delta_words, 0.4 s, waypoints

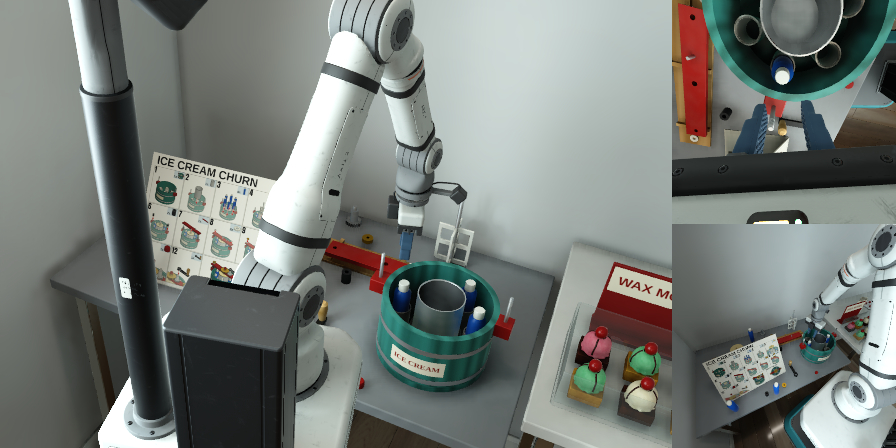R 192 859 1095, 0 100 0, -9 1 -100, 34. Base. Camera 1852, 4 59 80, 100 -6 0

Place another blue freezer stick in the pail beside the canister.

R left 65 up 35 near 3 ccw 12 open 11 B500500500
